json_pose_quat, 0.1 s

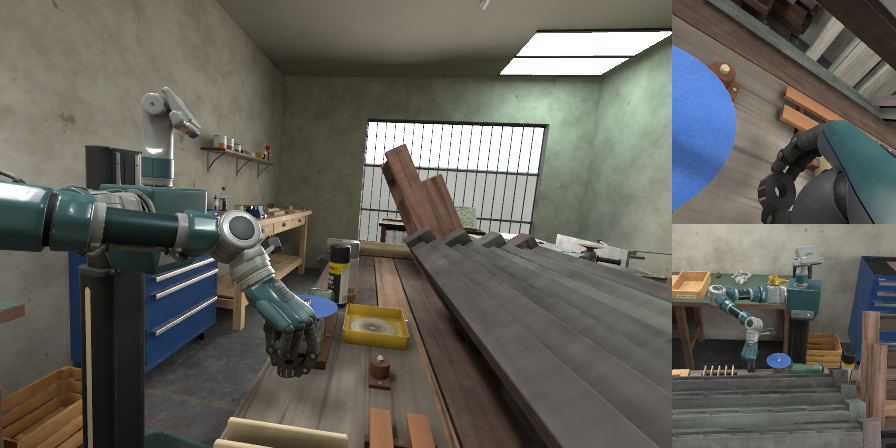R 534 -211 74, 0 0 -100, 100 -6 0, 30, tips 15 23 124, 24 68 125, 6 68 126, -10 41 57, -21 41 52. Base. Camera 712 -644 354, -26 96 -11, 96 27 7
{"arm": {"position": [0.534, -0.211, 0.074], "rotation": [0.000, -0.728, -0.686, -0.003], "gripper": 0.030, "thumb": [0.015, 0.023, 0.124], "index": [0.024, 0.068, 0.125], "middle": [0.006, 0.068, 0.126], "ring": [-0.010, 0.041, 0.057], "little": [-0.021, 0.041, 0.052]}, "base": [0.000, 0.000, 0.000]}

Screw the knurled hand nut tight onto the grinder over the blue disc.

{"arm": {"position": [0.533, -0.210, 0.120], "rotation": [0.001, -0.680, -0.733, -0.003], "gripper": 0.015, "thumb": [0.017, 0.045, 0.118], "index": [0.023, 0.056, 0.122], "middle": [0.006, 0.056, 0.122], "ring": [-0.011, 0.042, 0.057]}}
